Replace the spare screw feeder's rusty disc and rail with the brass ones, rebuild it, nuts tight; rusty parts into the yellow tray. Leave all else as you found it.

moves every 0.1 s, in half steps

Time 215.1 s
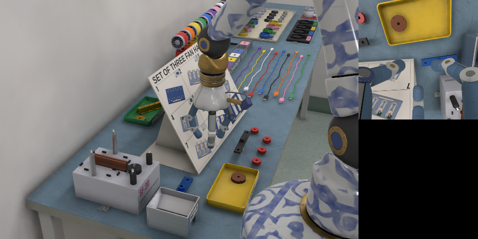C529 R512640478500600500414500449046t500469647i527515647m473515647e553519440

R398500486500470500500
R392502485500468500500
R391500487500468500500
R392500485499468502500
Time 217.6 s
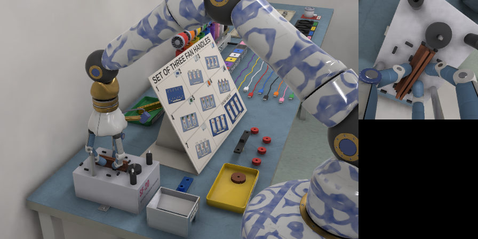C529 R452652469500600500462500408026t500479646i518510646m482510646e518548448

Rt500500501i501500501m500500501
R502500501t500504500i497498500m503498500
R503500504t500505500i496498500m504498500
Rt500505500m504498500
R501498503t500504500i496498500m500501500
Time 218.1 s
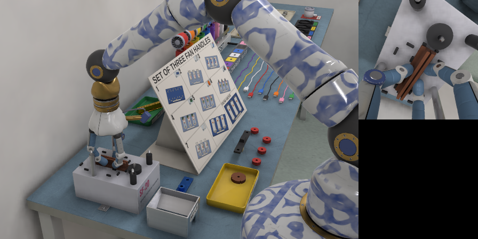C529 R452652470500600500462500408019t500483647i515509647m485509647e518548448

Rt500507497i492495496m509494496
Rt500514492i483489489m518488489
R500500500t500520488i477485482m525484482
Rt500520488i482486486m518486486
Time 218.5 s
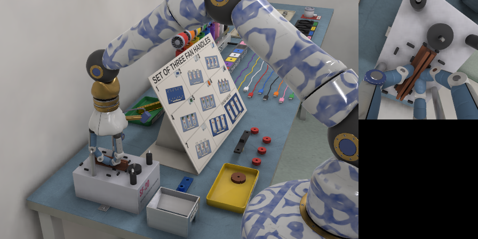C529 R452652470500600500462500408007t500485646i506507642m494507643e519548449

Rt500521488i483487487m517486486
Rm516486487
hold
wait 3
R500496500
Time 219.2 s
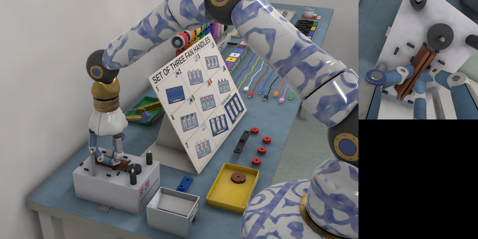C529 R452652470500600500462500408006t500485646i505508642m494507643e518548449

hold
hold
hold
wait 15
R500484500
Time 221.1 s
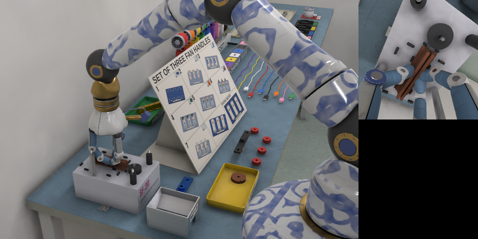C529 R452651470500600500462500408006t500485646i505508642m494507643e519548449

R503468499500502500500
R506454497500510500500
R514450494500518500500
R525452486500524500500
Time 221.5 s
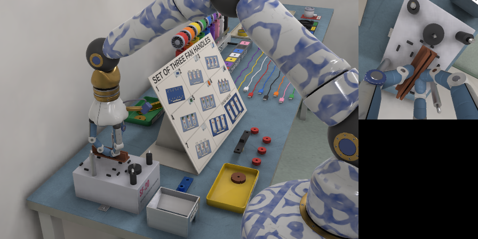C529 R453644469500600500456500410006t500485646i505508642m494507643e521542447

R541460479500528500500
R557470469500534500500
R569478464500538500500
R581486459498542499500
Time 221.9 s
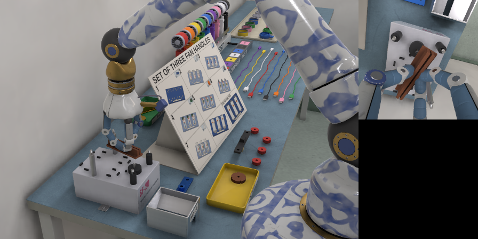C529 R464637464499600500436500423006t500485646i505508642m494507643e529531441

R589492457498544499500
R596496461498546499500
R599496472499546497500
R600498483499544497500
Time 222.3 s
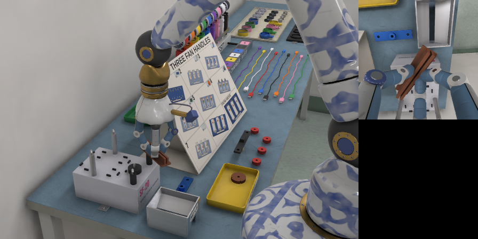C529 R481637456499600500417499444006t500485646i505508642m494507643e539520432

R599498494499544497500
R597498505500544500500
R595498513500544500500
R588502518498540499500
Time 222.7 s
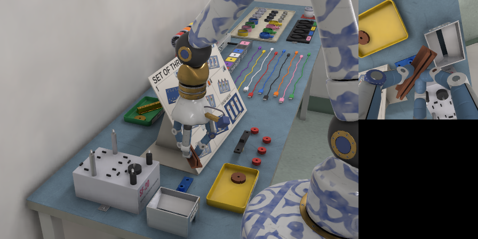C529 R504637456499600500403499477006t500485646i505508642m494507643e549514426

R577506521499536497500
R565516519499532497500
R558526515501530498500
R550538513501530498500
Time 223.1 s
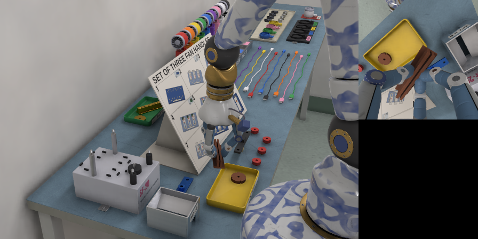C529 R518641460500600500400500501006t500485646i505508642m494507643e553513426

R539548512500530500500
R529560509500530500500
R522568505500532500500
R512568502501532498500
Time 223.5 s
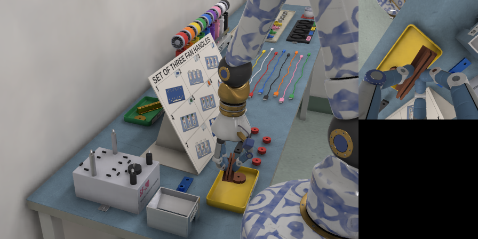C529 R525653462500600500403500523006t500485646i505508642m494507643e549518435

R506562501501530498500
R503538499501518498500
hold
hold
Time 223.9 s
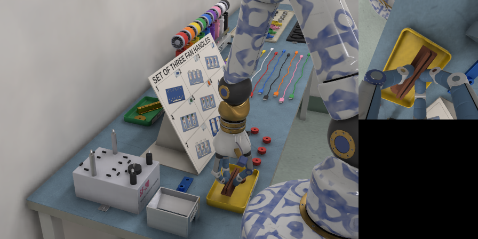C529 R526662462501600500407501537006t500485646i505508642m494507643e543523441

R500496500502500501500
hold
R500498500
R498500499
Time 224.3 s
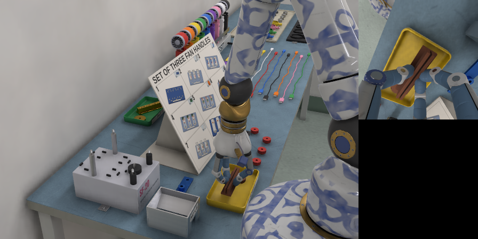C529 R526662462500600500407500537006t500485646i505508642m494507643e543523440

R497512496500498500500
R498522495500496500500
R497526496
R499522497500498500500
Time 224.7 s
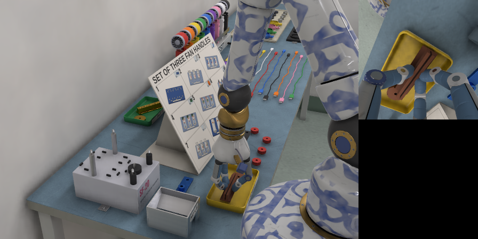C529 R525666462500600500406500535006t500485646i505508642m494507643e541526443

R501520498
R500518500
R500512500
hold
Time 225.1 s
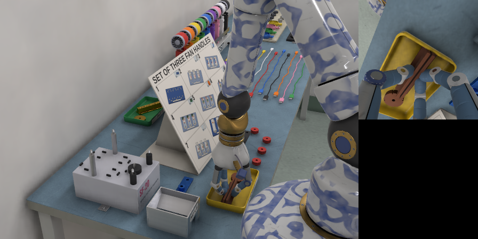C529 R525670462500600500406500535006t500485646i505508642m494507643e538529445

hold
hold
R500500500
hold
R500500500
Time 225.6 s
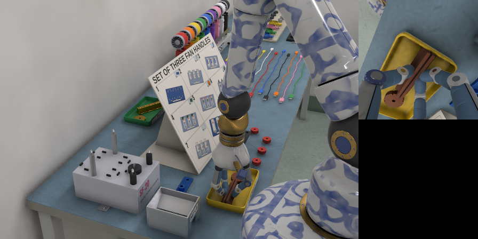C529 R525670462500600500406500535006t500485646i505508642m494507643e538529446

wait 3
R500500500
hold
R500500500
hold
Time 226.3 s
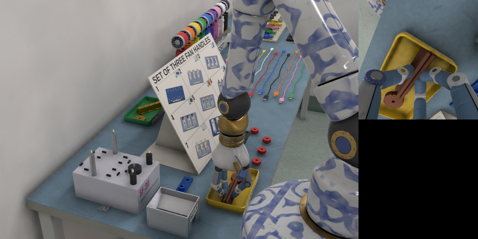C529 R525670462500600500406500535006t500485646i505508642m494507643e538529446

hold
R500500500
hold
R500500500
hold
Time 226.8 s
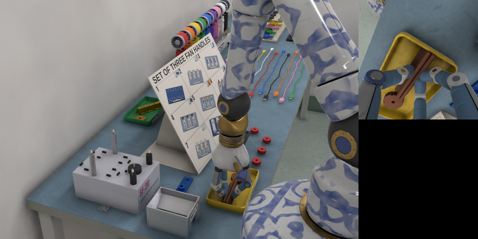C529 R525671462500600500406500535006t500485646i505508642m494507643e538529446

hold
hold
R500500500
R500502500
hold
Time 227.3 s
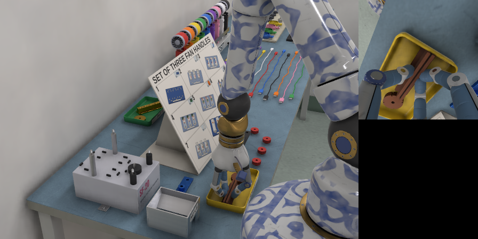C529 R525671462500600500406500535006t500485646i505508642m494507643e537530446

hold
R500498500
hold
hold
